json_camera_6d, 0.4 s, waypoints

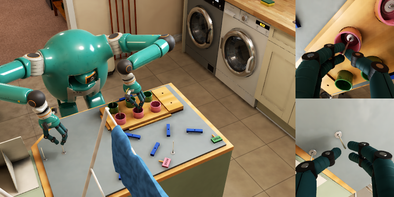R -395 189 1422, 25 80 54, 97 -17 -19, 12, tips 0 -15 145, 12 13 147, -12 14 146. L -50 33 1604, 24 76 61, -92 -1 39, 0, tips 0 8 145, 12 -8 147, -12 -7 146. Base. Camera 1120, -2 -78 -62
{"right": {"position": [-0.395, 0.189, 1.422], "rotation": [0.064, -0.571, 0.819, 0.966, -0.170, -0.195], "gripper": 0.012, "thumb": [0.000, -0.015, 0.145], "index": [0.012, 0.013, 0.147], "middle": [-0.012, 0.014, 0.146]}, "left": {"position": [-0.050, 0.033, 1.604], "rotation": [-0.299, 0.652, -0.697, -0.923, -0.012, 0.385], "gripper": 0.000, "thumb": [0.000, 0.008, 0.145], "index": [0.012, -0.008, 0.147], "middle": [-0.012, -0.007, 0.146]}, "base": [0.000, 0.000, 0.000]}

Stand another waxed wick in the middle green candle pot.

{"right": {"position": [-0.394, 0.199, 1.430], "rotation": [0.065, -0.571, 0.819, 0.966, -0.170, -0.196], "gripper": 0.000, "thumb": [0.000, -0.009, 0.145], "index": [0.012, 0.005, 0.146], "middle": [-0.012, 0.008, 0.146]}, "left": {"position": [-0.048, 0.003, 1.580], "rotation": [-0.299, 0.652, -0.697, -0.923, -0.011, 0.385], "gripper": 0.021, "thumb": [0.000, 0.019, 0.145], "index": [0.012, -0.019, 0.147], "middle": [-0.012, -0.018, 0.146]}, "base": [0.000, 0.000, 0.000]}
